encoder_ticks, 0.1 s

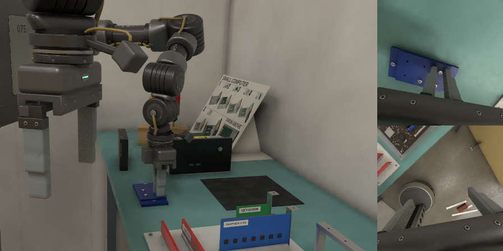R joints -24 132 16 115 -61 28 137, 425 -469 259, 0 0 -100, 0 -100 0, 110. L joints 96 4 -117 109 -63 -3 44, 425 54 28, 0 0 -100, 52 -85 0, 15. Torso joints 732. Base. Camera 622 -879 411, -13 97 -21, 99 15 4
1777,3544,2236,3354,1355,2367,3608,110,3139,2096,714,3289,1335,2015,2548,15,732,0,0,2048

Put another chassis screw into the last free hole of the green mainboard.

1777,3544,2236,3354,1355,2367,3608,110,3137,2095,713,3287,1336,2014,2548,0,732,0,0,2048
